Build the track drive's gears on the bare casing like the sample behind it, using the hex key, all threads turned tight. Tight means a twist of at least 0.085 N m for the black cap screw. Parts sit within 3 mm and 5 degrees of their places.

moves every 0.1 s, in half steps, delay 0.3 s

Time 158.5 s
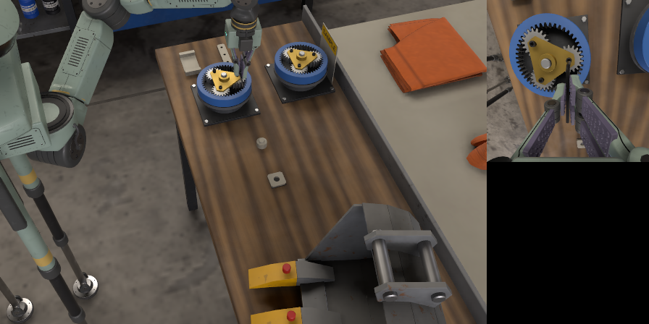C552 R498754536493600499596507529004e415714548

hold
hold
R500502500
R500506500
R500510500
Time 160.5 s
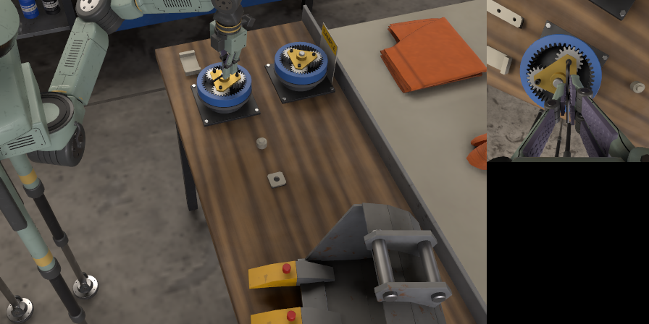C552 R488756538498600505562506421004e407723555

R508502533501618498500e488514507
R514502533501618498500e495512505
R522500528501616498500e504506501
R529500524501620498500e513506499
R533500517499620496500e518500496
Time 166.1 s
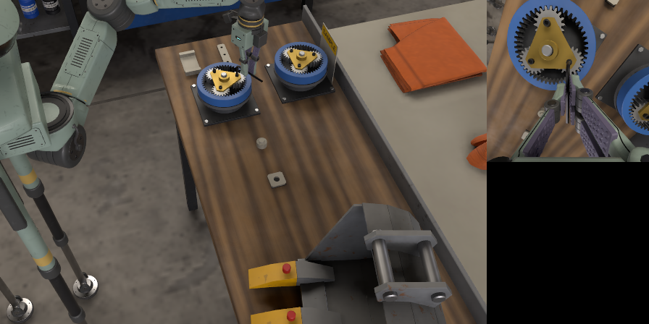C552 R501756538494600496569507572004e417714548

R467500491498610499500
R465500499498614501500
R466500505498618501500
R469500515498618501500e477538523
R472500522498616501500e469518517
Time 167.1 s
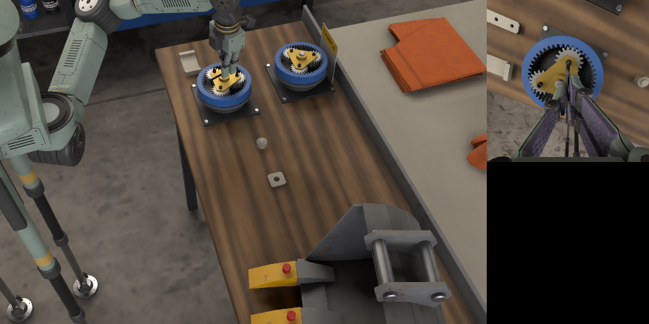C552 R487756539498600506554506416004e405724556

R514500533501616498500e495506503
R522500528501618498500e501508502
R527500524501616496500e511500499
R533500517499616496500e521506497
R537500510499618498500e527496493
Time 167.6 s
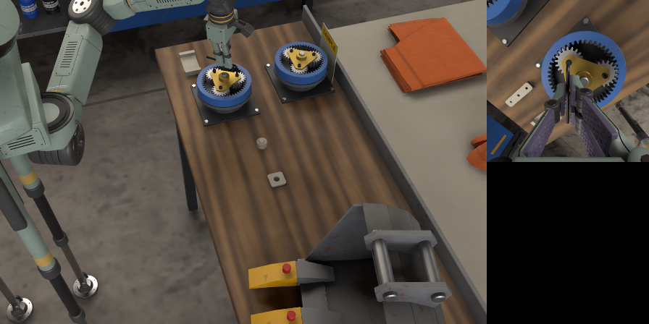C552 R487756548504600504450505413004e401727558

R539500502499618498500e531500492
R536500495499616496500e539508494
R535502486499618496500e538498489
R532502479499618498500e539496485
R527500474499616498500
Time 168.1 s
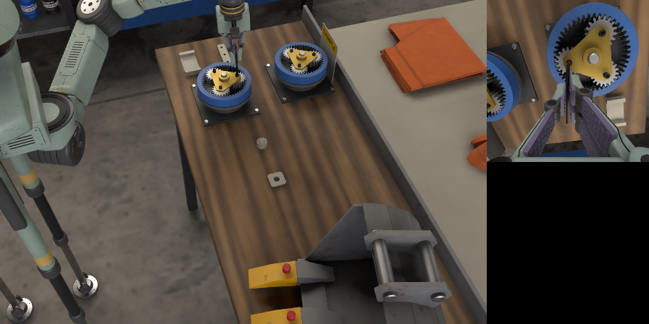C552 R494756553505600498400505492004e407727557

R523500469499616498500
R513500472498596499500
R508498477498572499500
R504492486498540499500
R501484496498506499500
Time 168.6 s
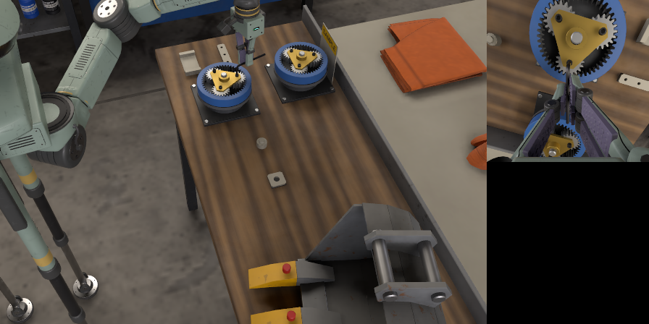C552 R502756548501600493455506589004e418729554

R495486511500456500500
R492494525502412501500
R484498529500392500500
R479500526500388500500
R472500520500386500500
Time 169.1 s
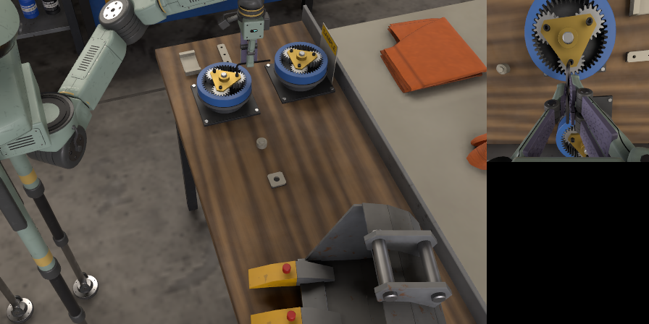C552 R503754546499600493474507596004e420728553

R470500513500390500500
R467500508499386502500
R467500500499388502500
R469498494499388502500
R470498488499384502500
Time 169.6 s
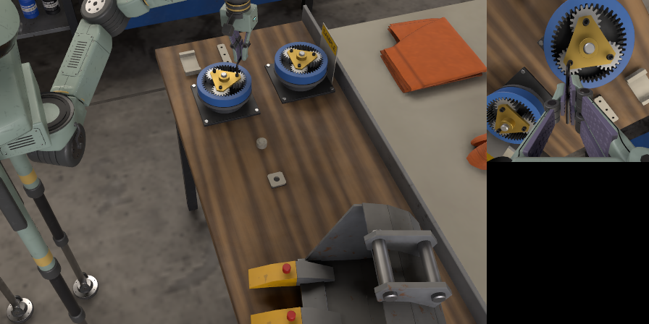C552 R497754552506600496404507528004e408724555

R474498481500386500500e476482496
R477500476500386500500e484490498
R484502473499388502500e497494497
R490500468499386502500e508490494
R496500466499386502500e519498497
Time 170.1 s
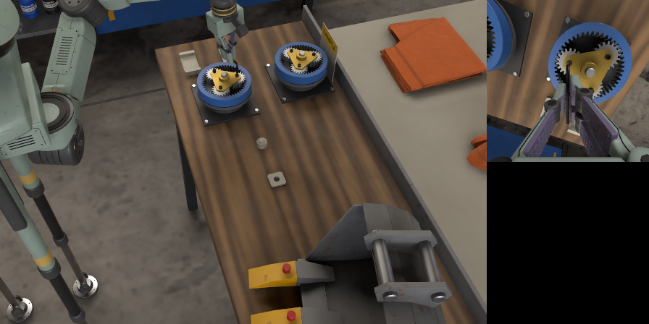C552 R489754550507600503428507431004e398717554

R502498468499388502500e523492491
R510500470499388502500e531498494
R516500471502384501500e534490488
R523500477502388501500e536494489
R526500480500388500500e537496487
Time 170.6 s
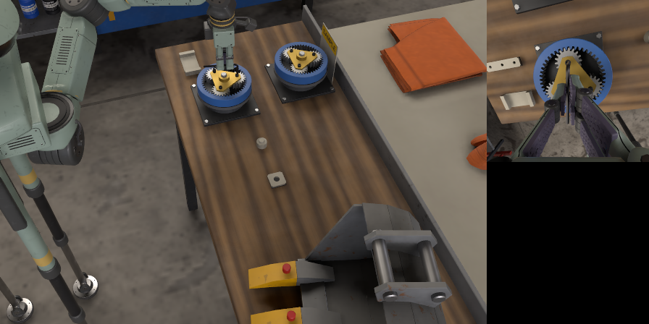C552 R487754542501600507521506402004e400715553

R531500485500386500500e537494485
R533500494500386500500e533492486
R531500500500388500500e535506493
R531500506500388500500e531508494
R529500514502388501500e521496489
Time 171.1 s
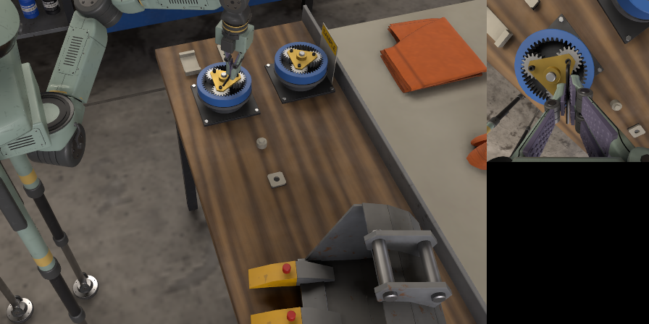C552 R493754536494600504595507470004e410713550

R523500516502396501500
R512500509500434500500
R505500503501474498500
hold
R500500500500500500500
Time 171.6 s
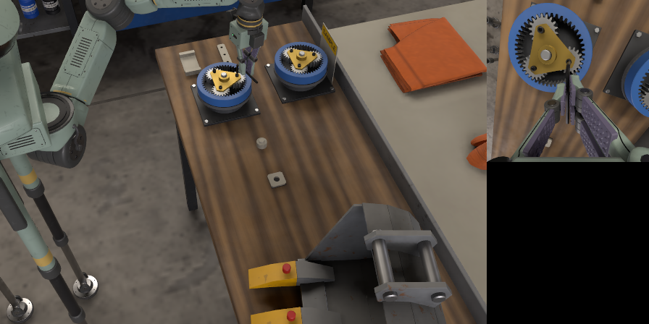C552 R500754537493600498581507558004e417713547

hold
R500500500
hold
R500502500
R499506502
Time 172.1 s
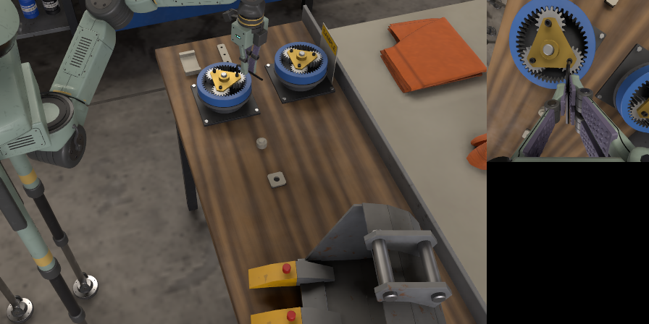C552 R501754538494600496568507573004e417712546

R499508502
R498508499
R499508498500508500500
R497506497500520500500
R490504491500546500500
R481500487500574500500
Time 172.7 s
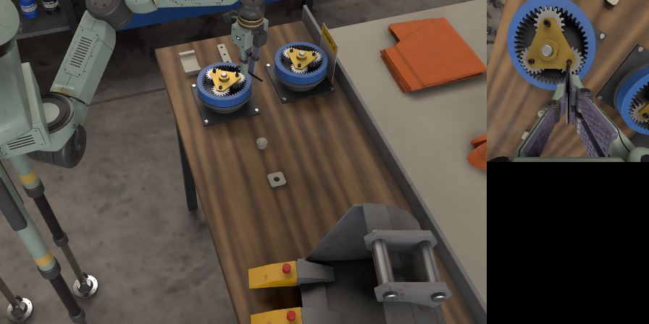C552 R501756538494600496568507573004e417713547

R474500487500596500500
R469500492500604500500
R468500498499608502500
R468500504498608501500
R470500511498608501500
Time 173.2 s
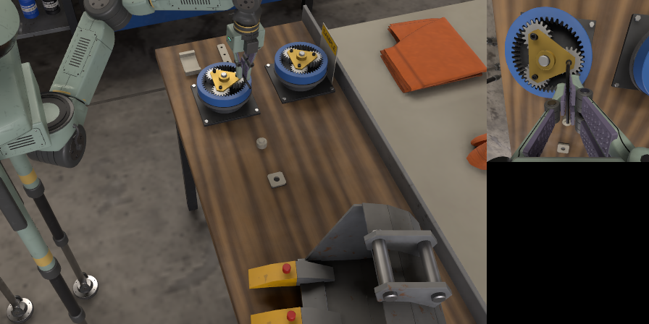C552 R498756536494600501595506531004e415715549

R473500518500606500500
R477500523500606500500
R483500527500608500500e470512513
R488500530500608500500e473510509
R494500531502608499500e476504506
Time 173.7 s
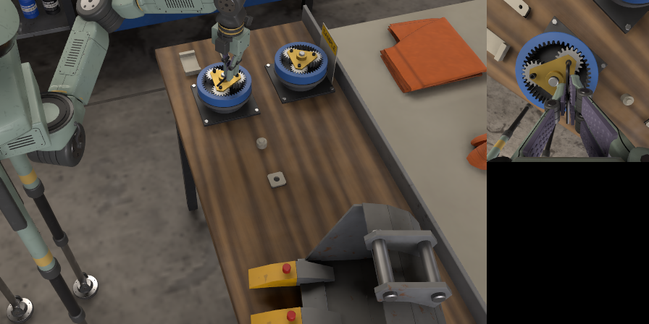C552 R489756537497600506577506437004e407722555

R502500533501608498500e482506506
R508500533501608498500e490508506
R515500531501608498500e495506503
R520500526501610498500e506508502
R525500521501608498500e518512501
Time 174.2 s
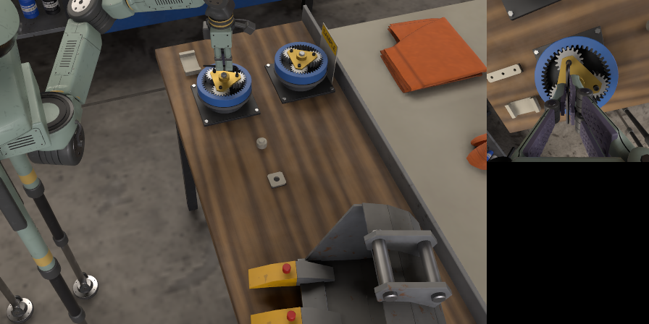C552 R486756545503600505489505401004e401725558

R529500516501606496500e517504498
R527500509499588496500e516498496
R522500504499570498500e515506498
R522500502499566498500e523510498
R523500498499568498500e519494492
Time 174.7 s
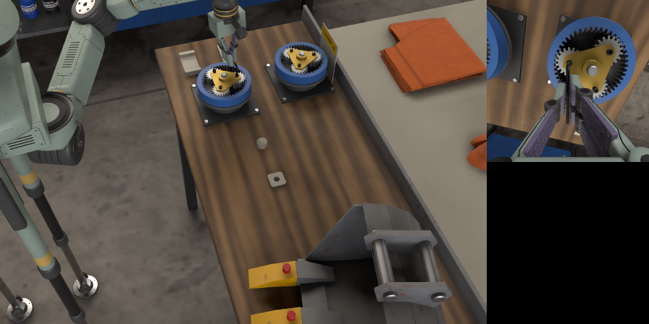C552 R491757552506600500411505456004e403727558

R524500496501570498500e519490490
R520500493501568498500
R514500493499544498500
hold
hold
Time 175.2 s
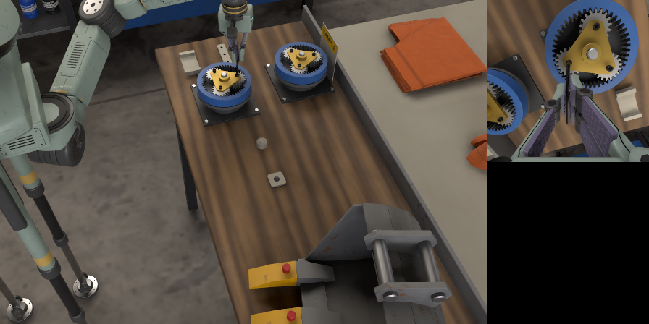C552 R496757553505600496402505518004e409727556

hold
R501500498500492500500
R498498499500482500500
R498494499
R499490498498494499500
